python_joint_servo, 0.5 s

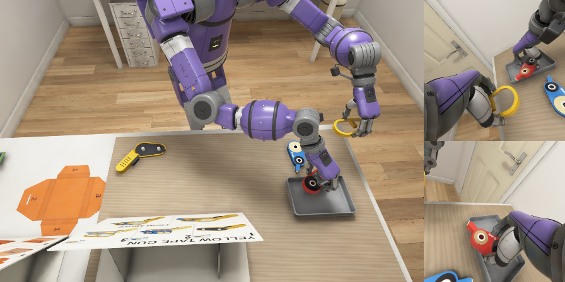R joints 70 3 -44 70 14 -72 31, 626 20 869, 0 0 -100, 98 18 0, 45, tips 16 16 124, 24 75 125, 5 77 125, -10 43 56. L joints 64 43 -35 104 45 -76 21, 560 202 947, 0 0 -100, -96 27 0, 52, tips 14 -11 124, 24 -80 125, 7 -78 126, -11 -43 56. Torso joints 454. Base. Camera 770 -463 1591, -50 31 -81, 53 85 0
right.servo_j([1.220, 0.048, -0.763, 1.224, 0.249, -1.252, 0.538])
right.gripper.move(0.045)
right.move_thumb(0.016, 0.016, 0.124)
right.move_index(0.024, 0.075, 0.125)
right.move_middle(0.005, 0.077, 0.125)
right.move_ring(-0.010, 0.043, 0.056)
left.servo_j([1.110, 0.752, -0.609, 1.816, 0.789, -1.333, 0.372])
left.gripper.move(0.052)
left.move_thumb(0.014, -0.011, 0.124)
left.move_index(0.024, -0.080, 0.125)
left.move_middle(0.007, -0.078, 0.126)
left.move_ring(-0.011, -0.043, 0.056)
torso.move(0.454)
base.move(0.000, 0.000, 0.000)

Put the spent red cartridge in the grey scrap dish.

right.servo_j([1.288, 0.042, -0.730, 1.056, 0.299, -1.152, 0.455])
right.gripper.move(0.030)
right.move_thumb(0.020, 0.067, 0.103)
right.move_index(0.021, 0.048, 0.117)
right.move_middle(0.005, 0.051, 0.116)
left.servo_j([1.110, 0.752, -0.609, 1.816, 0.790, -1.333, 0.372])
left.gripper.move(0.037)
left.move_thumb(0.020, -0.063, 0.105)
left.move_index(0.021, -0.051, 0.118)
left.move_middle(0.006, -0.052, 0.117)
